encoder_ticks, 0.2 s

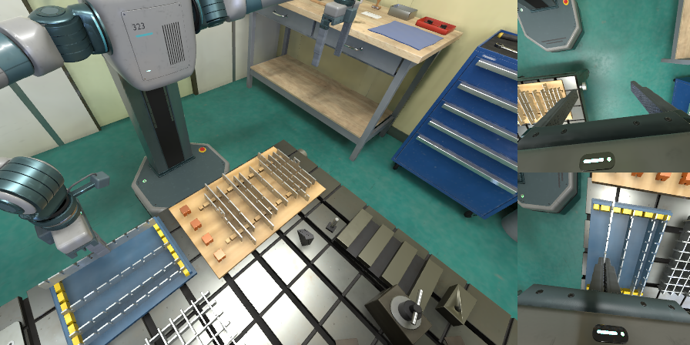R joints 86 70 -89 110 -92 88 -47, 527 -438 92, 0 0 -100, 100 -5 0, 3. L joints 118 72 -95 111 -74 107 -139, 480 448 300, 0 0 -100, 0 100 0, 128. Torso joints 584. Base. Camera 907 -340 662, -42 48 -77, 69 72 8
3021,2844,1040,3304,996,3047,1514,3,3392,2865,966,3313,1210,3263,471,128,584,0,0,2048

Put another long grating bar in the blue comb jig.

3010,2844,1030,3305,980,3030,1509,0,3392,2865,966,3313,1210,3263,472,128,584,0,0,2048
